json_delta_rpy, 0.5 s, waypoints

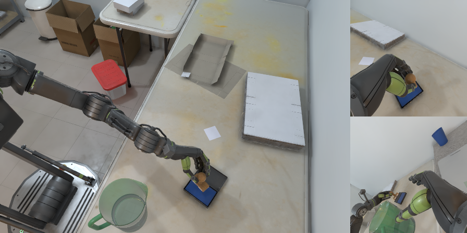R 573 -203 209, 10 99 -12, 100 -10 0, 96, tips 15 -12 123, 21 106 124, 4 106 125, -13 107 122, -28 104 102. L 733 169 123, 59 -44 -68, -60 -80 0, 24, tips 15 -26 124, 21 -65 126, 4 -66 125, -12 -60 122, -28 -62 109. Camera 724 -121 862, -16 55 -82, 95 31 2

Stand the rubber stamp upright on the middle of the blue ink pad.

{"right": {"position": {"x": 0.0, "y": -0.4, "z": -0.1}, "rotation": {"roll": 0.0, "pitch": -0.1, "yaw": 0.0}}, "left": {"position": {"x": 9.7, "y": -8.4, "z": -16.4}, "rotation": {"roll": 0.3, "pitch": -0.2, "yaw": 3.7}, "grip": 0.09, "thumb": {"thumb_x": 1.0, "thumb_y": -8.2, "thumb_z": -2.0}, "index": {"index_x": -0.5, "index_y": 5.9, "index_z": -1.2}, "middle": {"middle_x": 0.0, "middle_y": 4.0, "middle_z": -2.0}, "little": {"little_x": 0.1, "little_y": 0.0, "little_z": 0.0}}}
